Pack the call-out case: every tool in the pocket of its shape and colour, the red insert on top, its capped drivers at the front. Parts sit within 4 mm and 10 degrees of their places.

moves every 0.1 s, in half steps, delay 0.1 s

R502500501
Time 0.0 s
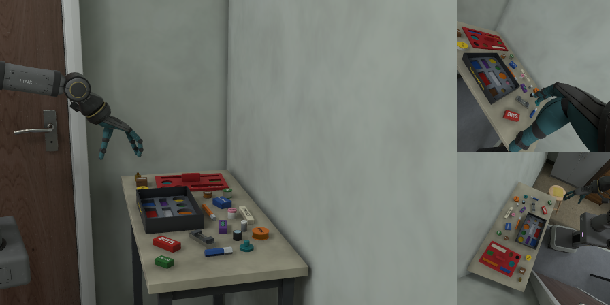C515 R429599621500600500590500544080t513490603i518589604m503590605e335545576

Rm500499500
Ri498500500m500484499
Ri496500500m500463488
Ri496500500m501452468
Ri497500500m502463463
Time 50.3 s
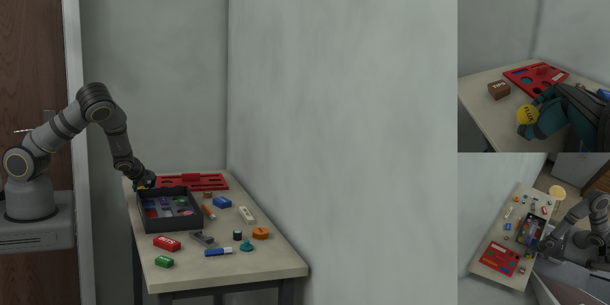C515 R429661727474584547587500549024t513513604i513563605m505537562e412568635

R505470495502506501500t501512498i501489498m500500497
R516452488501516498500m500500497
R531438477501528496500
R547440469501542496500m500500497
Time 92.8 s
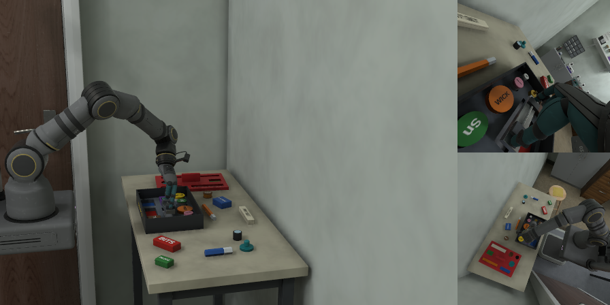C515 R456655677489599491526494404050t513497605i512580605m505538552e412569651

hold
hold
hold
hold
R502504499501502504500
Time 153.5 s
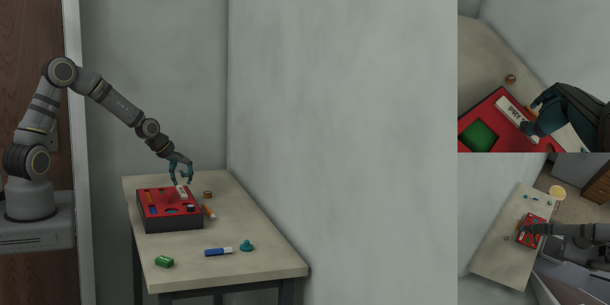C515 R465645698502600500597498525017t513519604i513560605m505536562e381553664

B500499500
B502492500
B506478500
B511463501
B514451501
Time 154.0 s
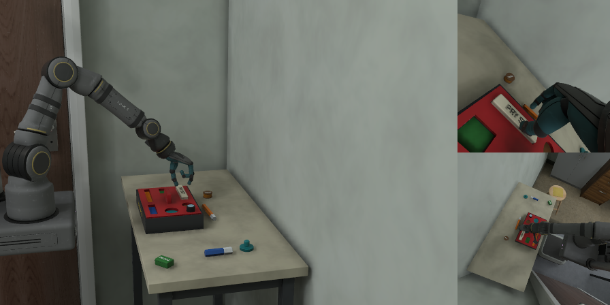C515 R466645695502600500597498525017t513519604i513560605m505536562e383553661

R503500497 B515445501
B515444501
B514449501
B511460500
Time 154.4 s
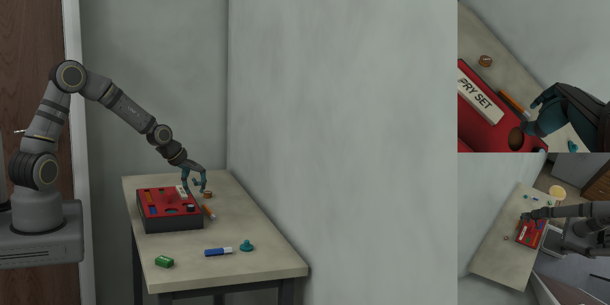C515 R477645675502600500597498525017t513519604i513560605m505536562e393552641

B507475500
hold
hold
hold
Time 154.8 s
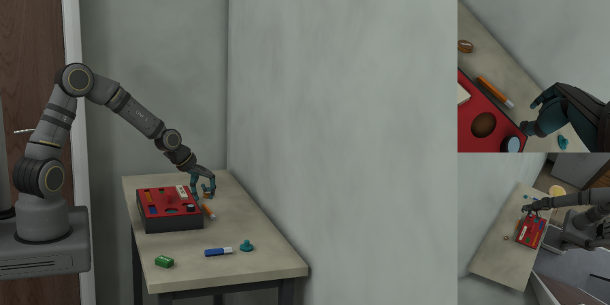C515 R484645664501600500597498525017t513519604i513560605m505536562e399553631

hold
hold
hold
R512504518500496500500
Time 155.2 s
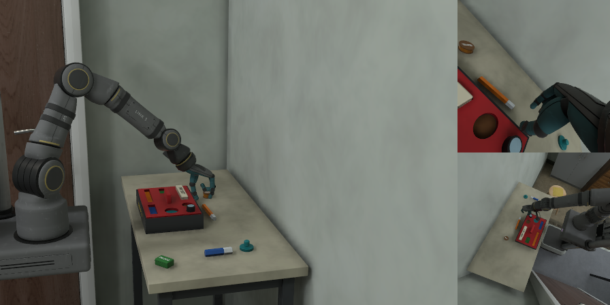C515 R483645665502600500597498525017t513519604i513560605m505536562e399553631

R524510535499492502500
R534528552499488502500
R537544555499488502500
R526550542
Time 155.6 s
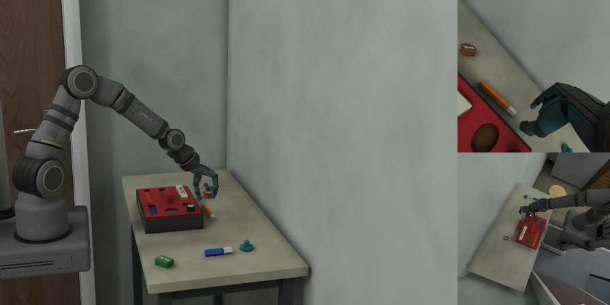C515 R486647670501600500596499529017t513519604i513560605m505536562e403555634

R516544525502496501500
R506528508502498501500
hold
hold
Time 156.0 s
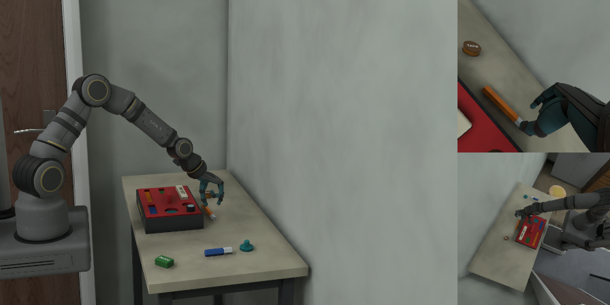C515 R490655676500600500595500532017t513519604i513560605m505536562e410561638

hold
R498514499
R499530498
R499542498
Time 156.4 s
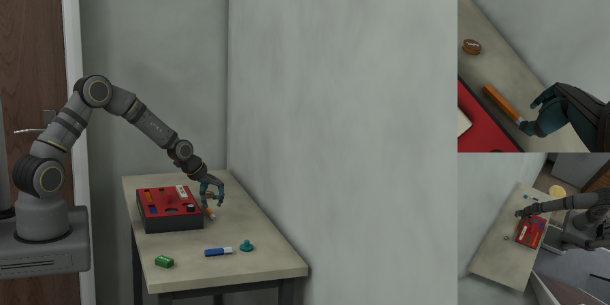C515 R490656676500600500595500533017t513519604i513560605m505536562e410561638

R501542498
R501534498
R501526498
hold
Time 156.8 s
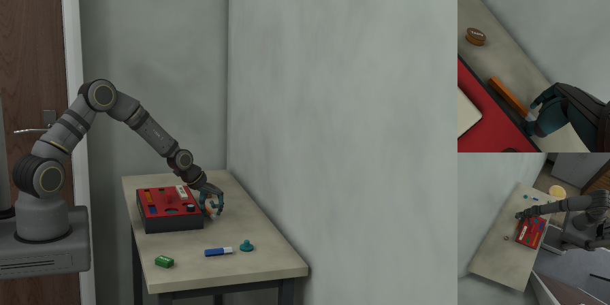C515 R490664676500600500595500533017t513519604i513560605m505536562e412564640

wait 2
Rt500503500i500498500
Rt500505500i500496500
hold
Rt500505500i500496500
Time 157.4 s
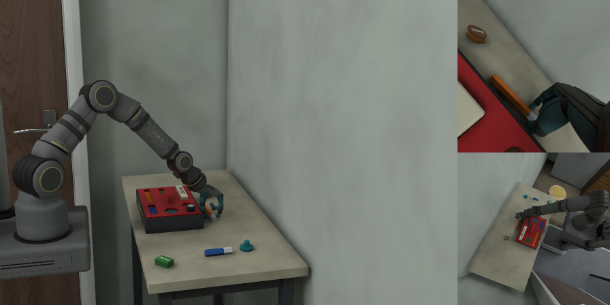C515 R490665676500600500595500533014t513521605i513558605m505536562e413565640

Rt500505500i500496500
Ri500496500
Rt500505500i500496500
Rt500505500i500496501
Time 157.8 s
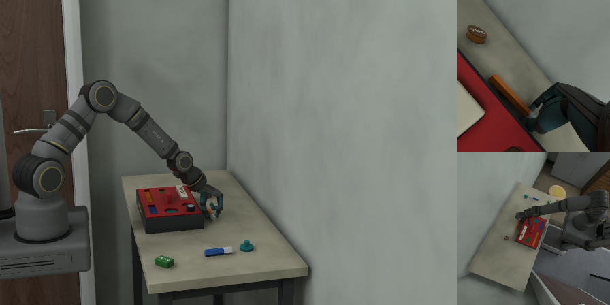C515 R490664676500600500595500533008t513525605i513554605m505536562e413565640

Rt500506499i500496500
Rt500503500i500499500
Rt501506498i501494498
Rt501511496i502490496m500500498
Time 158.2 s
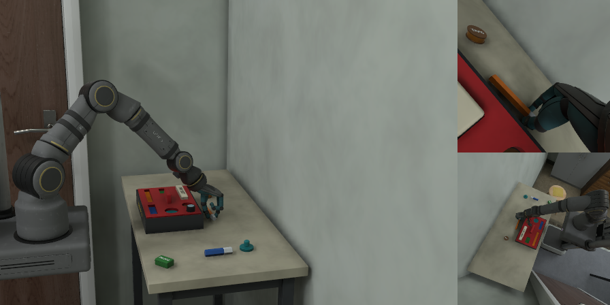C515 R490664676500600500595500533005t513527605i513552606m505536562e413565640

R501498498t501515495i502486495m500500497
R501478498t501514495
R498452499m500500497
R485422500m500500497
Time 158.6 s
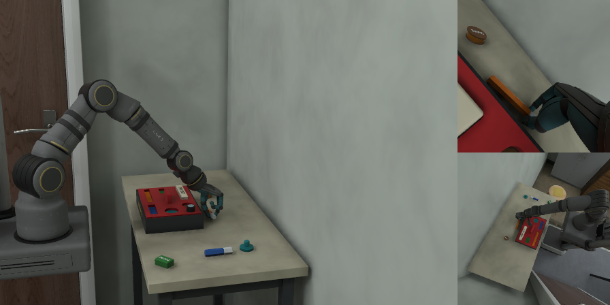C515 R490663676500600500595500533002t513528604i513550605m505536559e413565640

R467404502
R431404505498502499500
R397418506498504499500m500500497
R371440510498506499500
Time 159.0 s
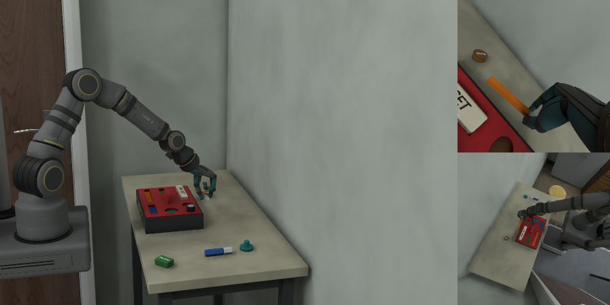C515 R482647677501600500595500532002t512528604i513550605m505536557e403557636

R363456510498508499500
R361472509496508501500
R361484509496508501500t502513496m500501499
R374506506
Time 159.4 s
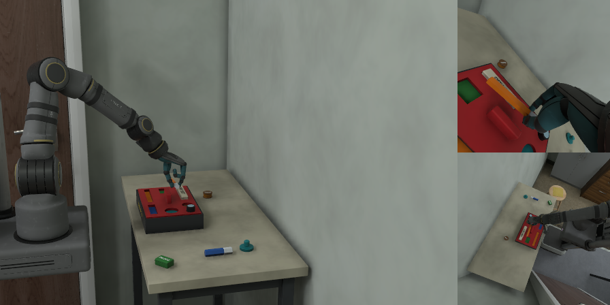C515 R458640678501600498596499528002t512528604i513550605m506536554e383550632

R398526504498504499500
R435540502498504499500
R469544500
R492532500
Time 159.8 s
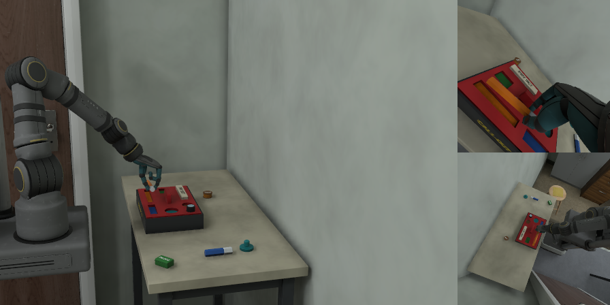C515 R441644679502600497597499525003t513528604i513550605m506537553e370550630

R501516498
hold
R501500498
hold
hold
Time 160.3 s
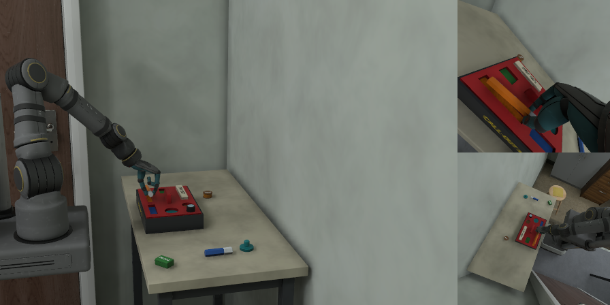C515 R441647679501600497597500525003t513528604i513550605m506537553e368551633

R502506499502502501500
R502512499503504503500
R501518496
R501518498
R501516498
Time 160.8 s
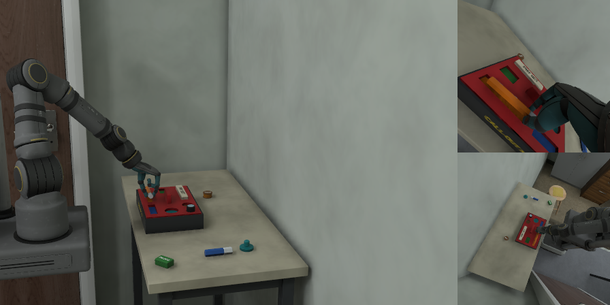C515 R441649679500600498597500524003t513528604i513550605m506537553e369552634

R502512499
hold
hold
hold
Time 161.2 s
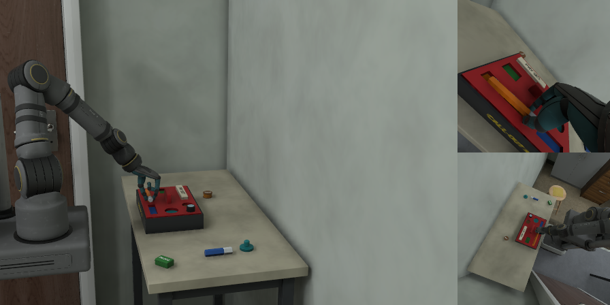C515 R441652679500600498597500524003t513528604i513550605m506537553e369553636

R501502498t502511496i502490496m500500499
Rt501505499i501496499
Rt500499500i500501500m500500501
R502500501m500500501
R502498501t500498500i500502500
R503496497t500498500i500502500
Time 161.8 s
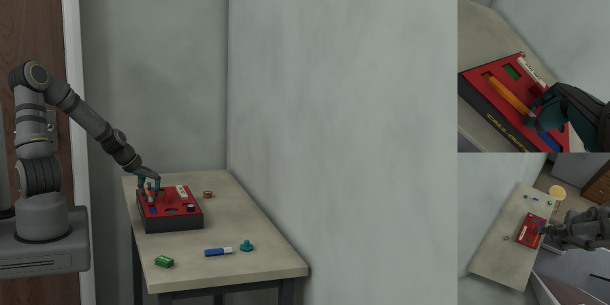C515 R441652679500600498597500524005t513527604i513552605m506537554e369553636

R507496481t500495500i500505500
R512496464t500494500i499505500m500501503
R512498456m500499505
R504498460t500498500m500500505
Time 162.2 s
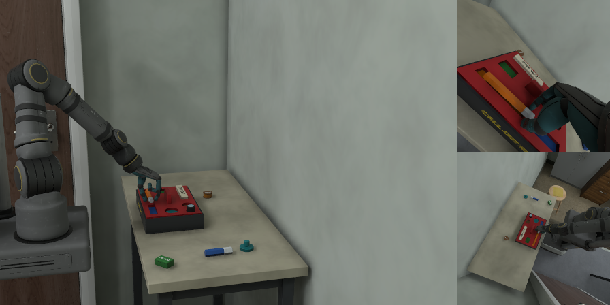C515 R442651676500600498597500524013t513522605i513557605m506538555e369552635

R492500469
R483500479m500501503
R482500491
R483500502
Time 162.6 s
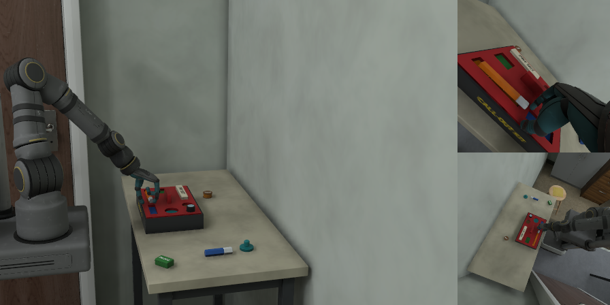C515 R440651671500600498597500524014t513521605i512558605m506537560e368551632

R488500513
R491500520m500499501
R495498519
R498498514
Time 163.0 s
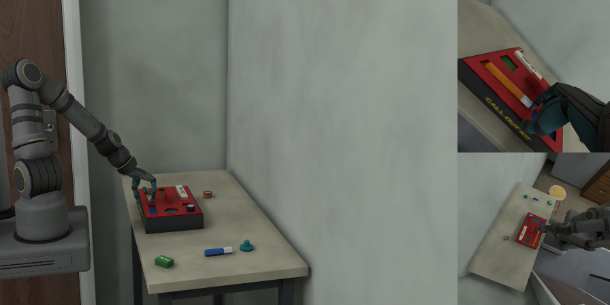C515 R438651673500600498597500524014t513521605i512558605m506537561e366551632

R500498508m499500501
R501500504
R502498501
hold
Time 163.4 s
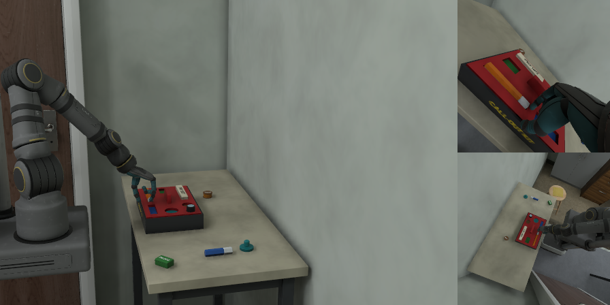C515 R437651675500600498597500523014t513521605i512558605m505537562e366552632

R502494499
R501494498
R501494498
R501494498
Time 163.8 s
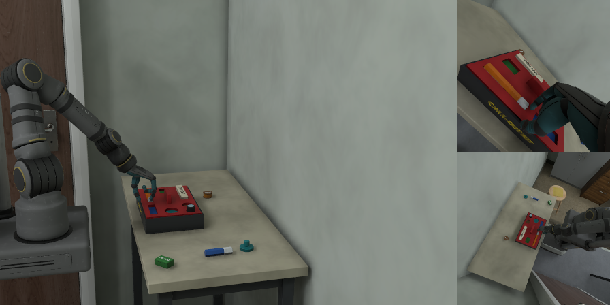C515 R438650675500600498597500524014t513521605i512558605m505537562e366551632

hold
hold
hold
R509480504t500497500i500503500
R519460513500498500500t500491500i500508500
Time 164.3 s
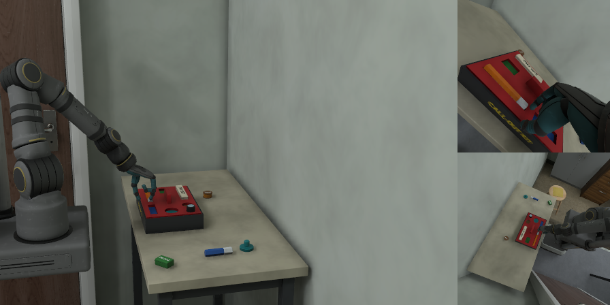C515 R437650675500600498597500524014t513521605i512558605m505537562e366551631

R540446537500494500500i500509500
R559446559500490500500
R581456579500486500500
R592466590502484499500
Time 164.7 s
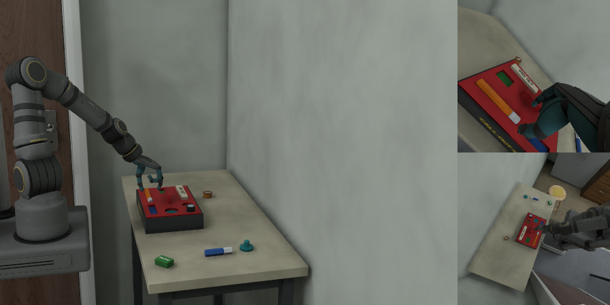C515 R443642681500600498596500526026t512513605i513566605m505537562e371549629

R598482598502484499500
R599494603504484501500
R601506603502484501500
R600518601504482501500
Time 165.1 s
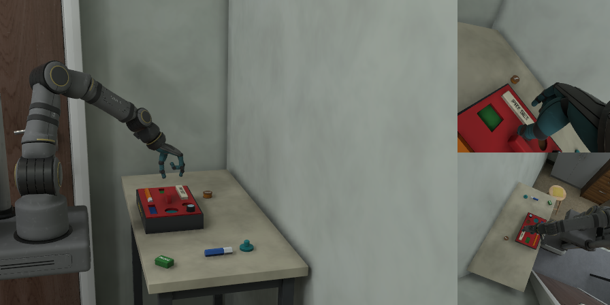C515 R459638697501600498594500535027t512512605i512567605m505537562e384554640

R598532598504482501500
R592546592504484501500
R579562579504488499500
R559570559502490499500
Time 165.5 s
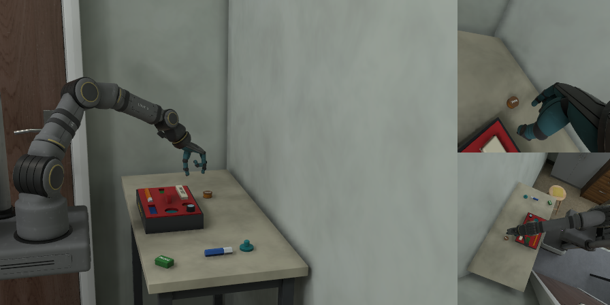C515 R477642715499600499590501544027t512512605i512567605m505537562e401568651

R536566536
R518552519502496499500
R506532508
hold
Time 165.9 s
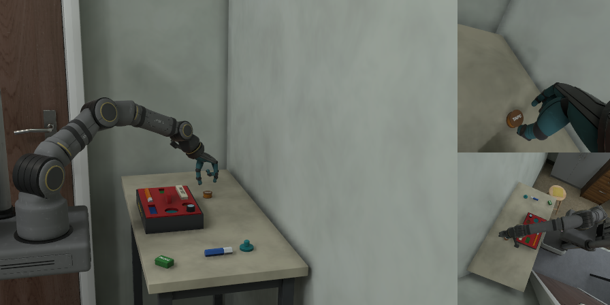C515 R485653723500600499588501548028t512512605i512567605m505537562e410581656

R501504498
hold
hold
R499512498
